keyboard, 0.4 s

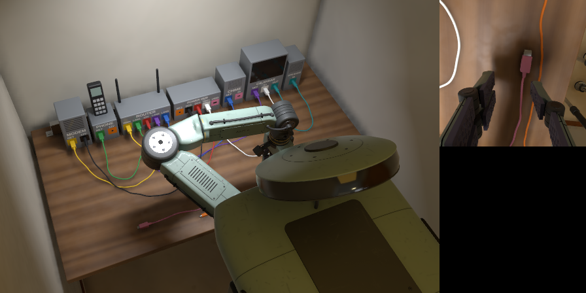R 241 1244 889, 2 100 3, 49 1 -87, 44. Base. Camera 2123, 4 79 61, 100 -6 0

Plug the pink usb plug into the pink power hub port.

> d12 f14 s10 e4
